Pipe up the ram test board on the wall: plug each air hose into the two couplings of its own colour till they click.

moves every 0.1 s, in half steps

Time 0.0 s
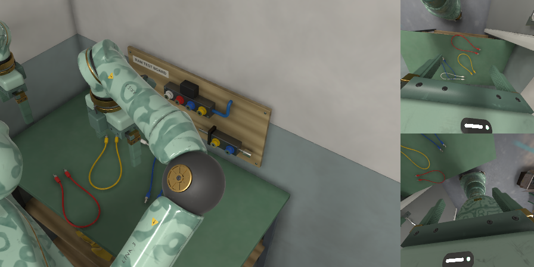C544 R457661405500600499572499430110e498615346 L384676451499600499428500570110e321611418

hold
B502498498
B507492492
B514485485
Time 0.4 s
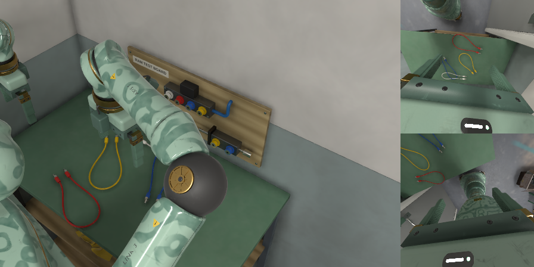C544 R460661404501600499571499429110e500615345 L388676451500600499429500571110e324611419

B519478479
B523474475
L504498497 B525472473
B524472473
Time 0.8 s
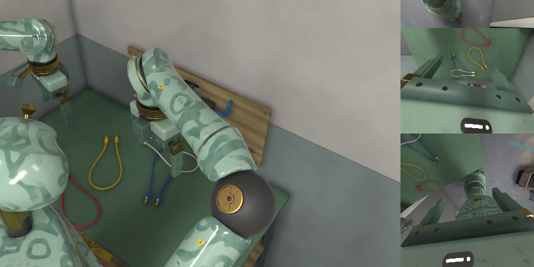C544 R482661398500600499565499424110e515615337 L414676451499600499435500576110e345611423

B522475476
B518480481
B512487487
R494498500 B505494494
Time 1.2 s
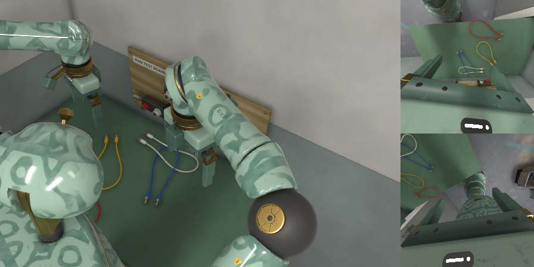C544 R496661393500600499561500421110e527615330 L431676449499600500439500579110e362611426

hold
hold
hold
hold
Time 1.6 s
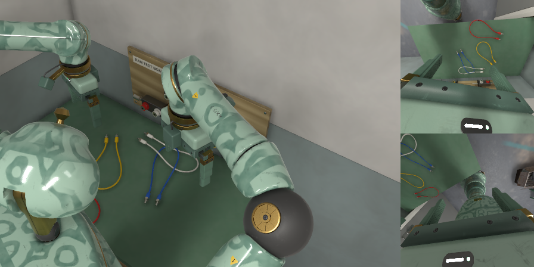C544 R495661393500600499561499421110e527615329 L429676450499600500439500579110e362611426

hold
R500506500 L500506500
R498518501e502518501 L498518501e507510494
R500532500e505532503 L500530500e506526492
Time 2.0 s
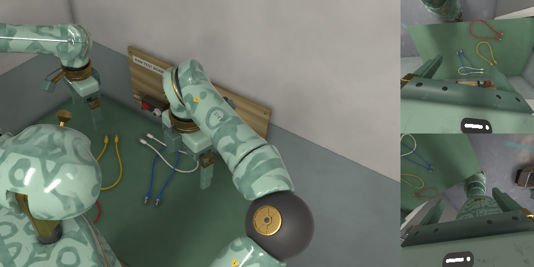C544 R495664394500600499561499421110e528617330 L429679450499600499439500579110e363612426

R502542499e509542504 L502540499e501544502
R502548501e512546507 L502550501e496556516
R500546500e512544507 L500548500e496558518
R500540500e510540506 L498540499498500501500e494558516
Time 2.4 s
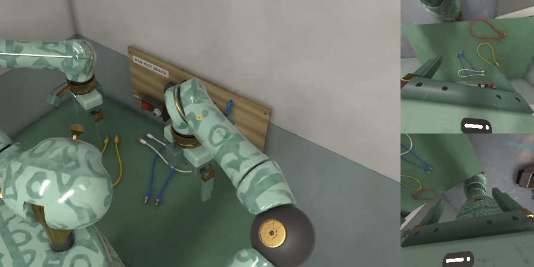C544 R496674394500600499561499421110e530627331 L430689450499600499439500579110e362623428

R500538500e507538504 L500536500e493562519
R500540500499500502500e508540506 L502540499500500500500e496562516
R500540500e510542506 L502542501e501552510
R499538498500500500500e510540506 L505544505501500502500e509544510
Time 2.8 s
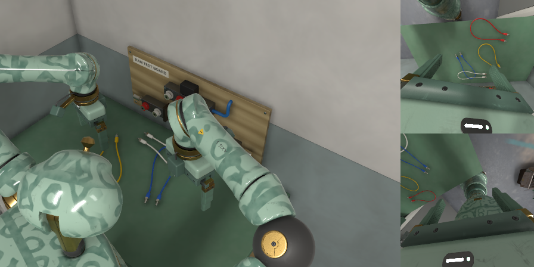C544 R496683394499600499561499421110e532636332 L430698450499600499439500579110e361636431

R499536498e510540506 L508544506499500504500e515538510
R499540498e510542508 L508548506497500505500e518538512
R500542500e512542507 L510550508497500503500e518540514
R498540499e510542508 L510550506497500503500e516540514
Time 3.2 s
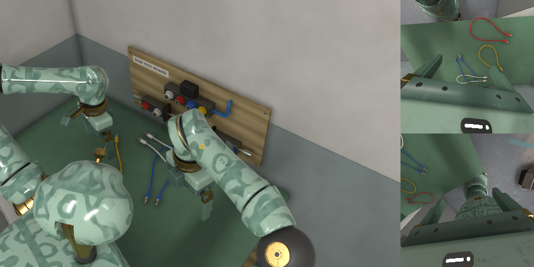C544 R496693394500600499561499421110e535645334 L433709452496600497439500579110e365645434

R498536499e510540508 L508548506497500503500e518538512
R497530497e508536506 L507540504499500502500e517536508
R497520497e505528505 L505526503499500502500e511530501
R497506497 Le506516500
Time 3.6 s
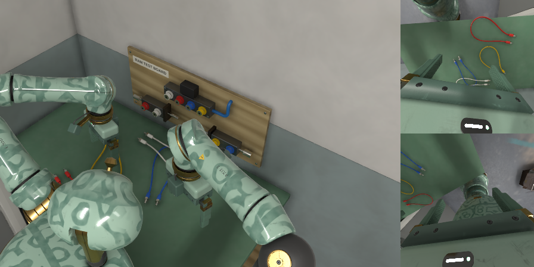C544 R495698394500600499561499421110e537653335 L434717453494600495439500579110e368653436

hold
hold
L500502500
hold
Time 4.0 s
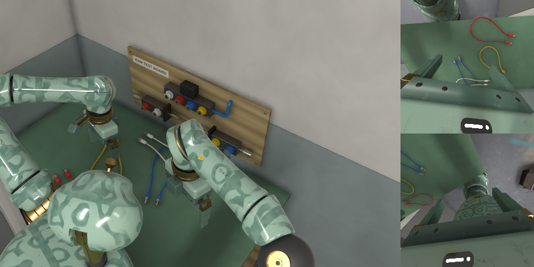C544 R495698393500600499561499421110e536653335 L434717453494600495439500579110e368653436

R500496500502500499500
R501470496512500505500
R502440491520500511500
R507408481529500517500
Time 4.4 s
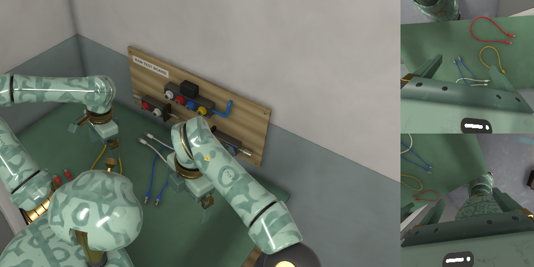C544 R495689392494599510561511421110e538652331 L434717453494600495439500579110e368653436

R513386472538500519500
R518376460543500520500
R520380451542500518500
R519400454535500513500
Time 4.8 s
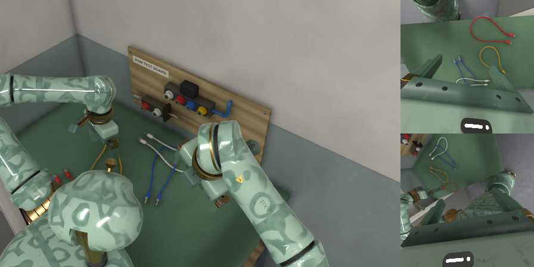C544 R499663383481590540557543430110e545651313 L434717453494600495439500579110e368653436

R514428461525500510500
R507460480514500505500
R500488494
hold
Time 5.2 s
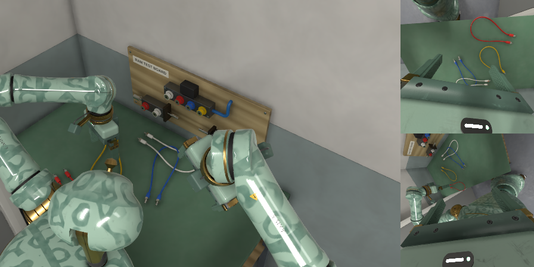C544 R501655379478585548556551434110e546651305 L434717453494600495439500579110e368653436

R498502501500500500500
hold
hold
L500500500
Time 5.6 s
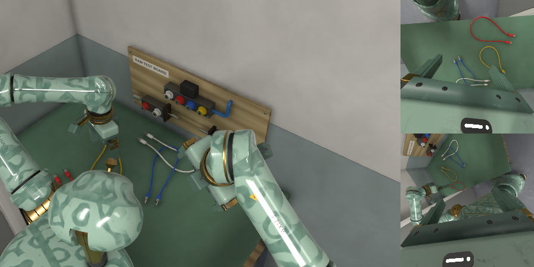C544 R501656379478585548556551434110e546652305 L434717453494600495439500579110e368653436

L503502505501500498500
L507504511504500493500e496506501
L511506518506500490500e494508502
L515508525507500488500e493510506
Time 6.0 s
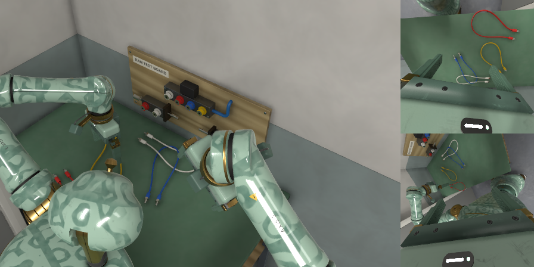C544 R501656379478585548556551434110e546652305 L436718456499600498439501579110e368654436

L520510530510502483500e491514506
L524510537511502480500e488518509
L528510542515504477500e489522511
L532510549518506474500e486526510
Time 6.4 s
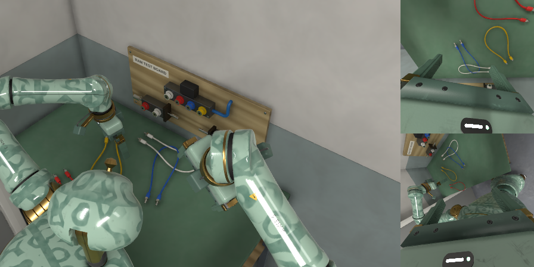C544 R501656379478585548556551434110e546652305 L442721465515599508442503581110e366658438

L537508554519506472500e487530512
L540506558523508471500e487532514
R500498500 L546502562527512468500e486534516
L550498563530516467500e488536518
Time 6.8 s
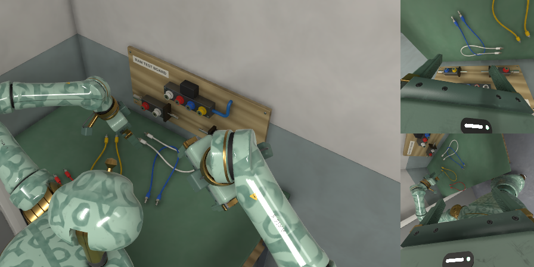C544 R501656380478585548556551434110e546652305 L452722478538590522449501586110e363665442

L552492563534518466500e488540518
L557488559538522463500e488544518
L560480552542524462500e493544519
L561474544544528463500e495546520
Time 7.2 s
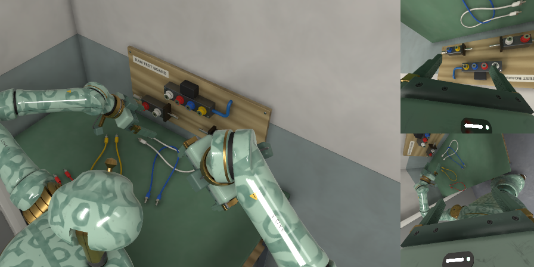C544 R501656380478585548556551434110e546652305 L463720489561571534461490591110e361674446

L566470530548532464500e498548523
L568466515550536464500e502548524
L565462497552540463500e504548522
L562462477559544464500
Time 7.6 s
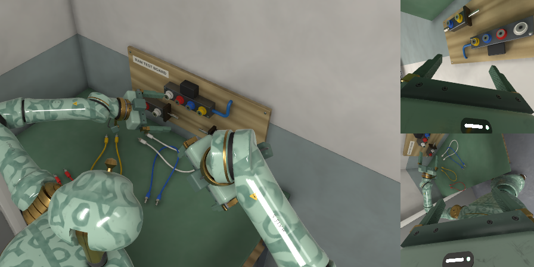C544 R501656380478585548556551434110e546652305 L477713493586538534480464591110e362685451

L559462459563548466500
L552464447568548469500
R499500498 L543470437575548472500
L534478427584548473500
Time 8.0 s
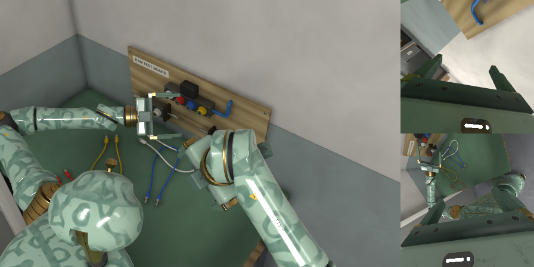C544 R501656380478585548556551434110e546652305 L489705480600500504497419559110e365695457

L523492425588546474500
L515506424595544475500
L507522426600542473500
L502536431602540473500
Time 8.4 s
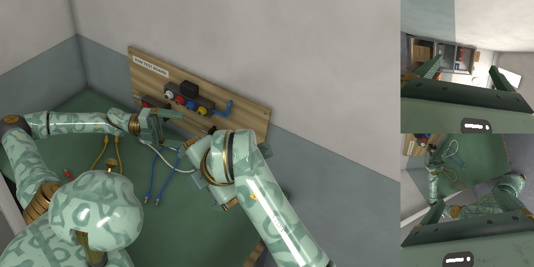C544 R501656380478585548556551434110e546652305 L492707463594490467487401491110e371703462

L498552438602540473500
L491566444599542474500e532524518
L485578452595544475500
L481584460591548476500
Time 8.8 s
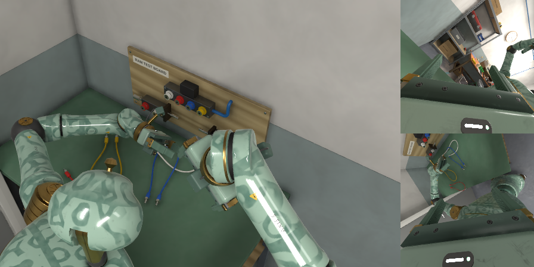C544 R501656379478585548556551434110e546652305 L490723452577508437455436437110e378709465

L477594469584550480500
L474596480578552481500e537516515
L470596489572552483500e539512514
L467592499564552485500e534512512
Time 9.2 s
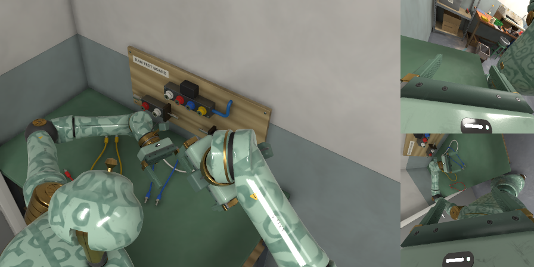C544 R501656380478585548556551434110e546652305 L484744449553538424423483438110e386713469

L465586507558552491500
L465580518552552494500
L467572523547550496500
L465564526541548497500
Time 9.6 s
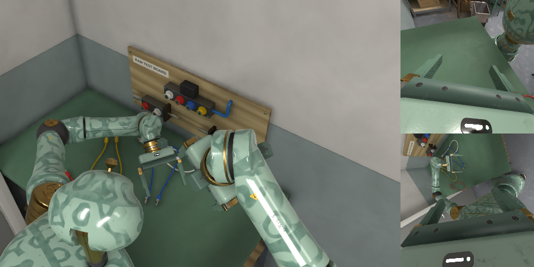C544 R501656380478585548556551434110e546652305 L476761453526563427405506470110e393715471

L466556528535544501500
L469546531530542504500
L473538530526538505500e528508505
L477532529522532504500e521508503
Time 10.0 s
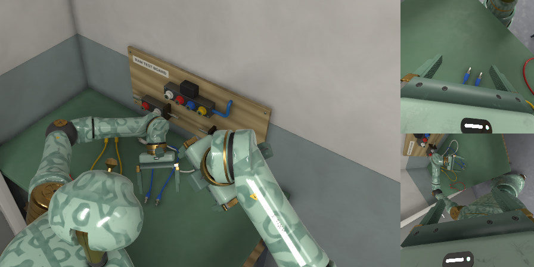C544 R501656380478585548556551434110e546652305 L469771460504578438400507502110e399716472

L480524526518528504500e519504503
L481518524516526504500e519502503
L485514523514522505500e515502502
L488510518510516506500e515500502
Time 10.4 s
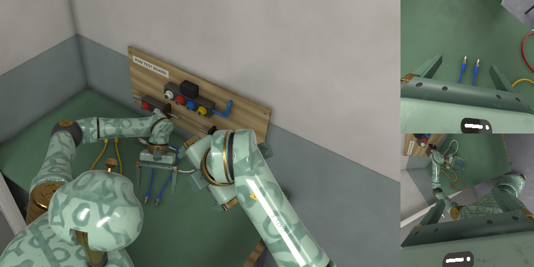C544 R501656380478585548556551434110e546652305 L466775465491584447402503520110e403717472

L491508513507512504500e511500501
L492506508505508503500e506500500
L495502505502506501500e504502501
hold
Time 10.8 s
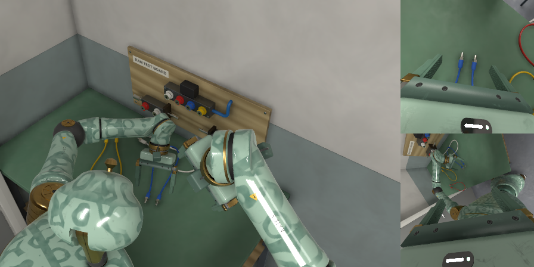C544 R501656380478585548556551434110e546652305 L465776467487585450403500526110e404717473

hold
hold
hold
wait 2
L498498499
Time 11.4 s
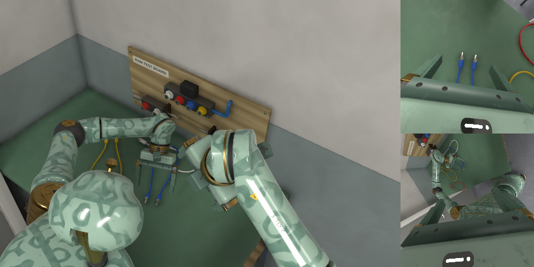C544 R501656380478585548556551434110e546652305 L465776467487585450403500526110e405717473

hold
hold
hold
L509494512500500500460
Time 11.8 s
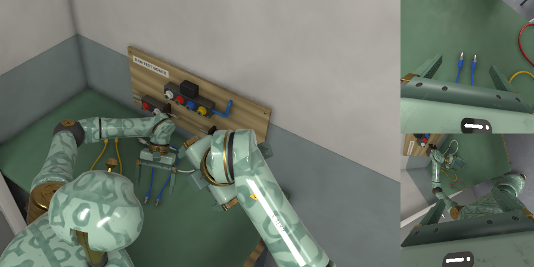C544 R501656380478585548556551434110e546652305 L465776467487585450403500526110e404717473

L517488526500500500460
L526492536502500501460
L529502538502500501460
L525506531500500500460
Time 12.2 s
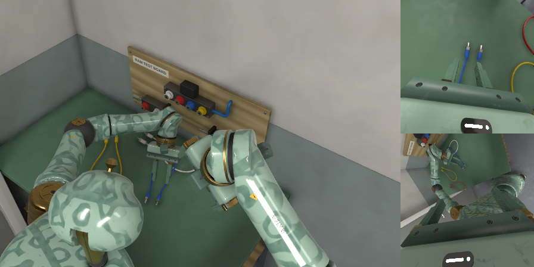C544 R501656380478585548556551434110e546652305 L471775475486586450403500526028e412716473

L515506519
L506504507
hold
L500500500
